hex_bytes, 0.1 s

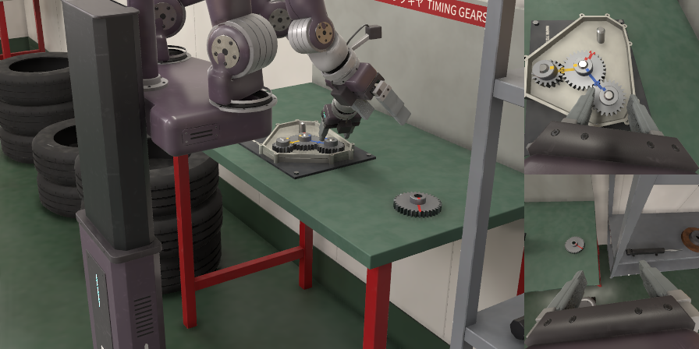R 225 461 1351, 64 73 24, 52 -18 -83, 94. L 191 722 1943, -12 77 63, 98 -1 20, 59. Base. Camera 797, 0 40 92, 100 1 0

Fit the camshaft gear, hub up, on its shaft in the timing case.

80080080080080080000075887274C715806914608800800800
